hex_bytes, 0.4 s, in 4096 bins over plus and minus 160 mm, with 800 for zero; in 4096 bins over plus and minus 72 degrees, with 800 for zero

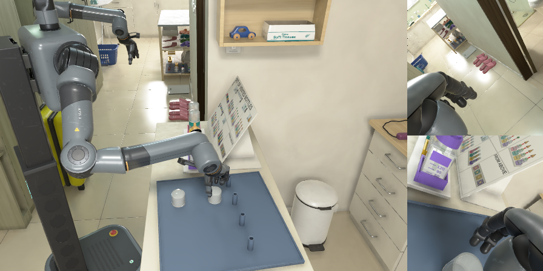R 40 720 861, 0 100 1, 46 0 89, 58, tips 17 10 123, 27 83 124, 6 84 124, -13 40 67. L -393 509 1706, 0 100 0, -6 0 -100, 96, tips 17 13 122, 29 -106 123, 6 -107 125, -18 -107 121. Camera 1627, 0 51 86, 100 0 0

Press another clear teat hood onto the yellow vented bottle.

7FC7F78C08047F38008C28018378008057BE8008007B8801800800800801800800800800800000800800800800800800800800800800800800
